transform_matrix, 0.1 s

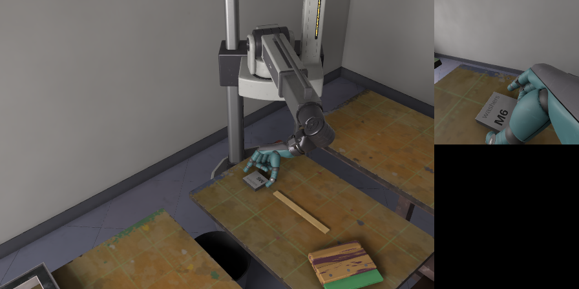R 715 -23 950, 49 -41 -77, -65 -76 -1, 48, tips 15 3 122, 16 95 121, 6 36 87, -9 31 78, -18 32 71. Camera 1698 13 1864, -77 -12 -62, -11 99 -5
matrix: 0.582 -0.646 0.494 0.715 -0.498 -0.763 -0.412 -0.023 0.643 -0.006 -0.766 0.950; gripper: 0.048; thumb: 0.015 0.003 0.122; index: 0.016 0.095 0.121; middle: 0.006 0.036 0.087; ring: -0.009 0.031 0.078; little: -0.018 0.032 0.071

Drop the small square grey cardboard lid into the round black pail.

matrix: 0.583 -0.645 0.494 0.717 -0.498 -0.764 -0.411 -0.025 0.642 -0.007 -0.766 0.944; gripper: 0.047; thumb: 0.015 0.002 0.122; index: 0.015 0.093 0.122; ring: -0.009 0.032 0.078; little: -0.017 0.033 0.071
